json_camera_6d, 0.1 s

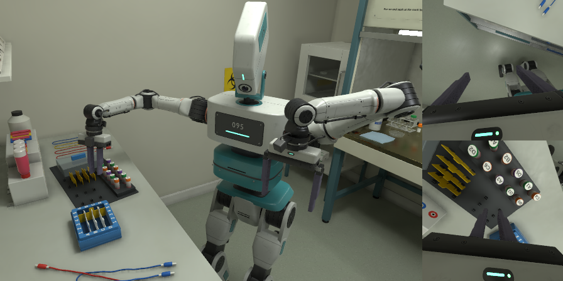R -500 132 1316, -6 97 25, 97 12 -23, 28. L 219 165 871, -2 91 41, -83 -24 50, 128. Base. Camera 781, 2 -91 -41
{"right": {"position": [-0.500, 0.132, 1.316], "rotation": [0.248, -0.229, 0.941, 0.967, 0.117, -0.226], "gripper": 0.028}, "left": {"position": [0.219, 0.165, 0.871], "rotation": [-0.558, 0.328, -0.762, -0.830, -0.241, 0.503], "gripper": 0.128}, "base": [0.000, 0.000, 0.000]}

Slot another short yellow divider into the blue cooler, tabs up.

{"right": {"position": [-0.527, 0.123, 1.339], "rotation": [0.395, -0.223, 0.891, 0.915, 0.175, -0.362], "gripper": 0.028}, "left": {"position": [0.219, 0.165, 0.871], "rotation": [-0.558, 0.328, -0.762, -0.830, -0.240, 0.504], "gripper": 0.128}, "base": [0.000, 0.000, 0.000]}
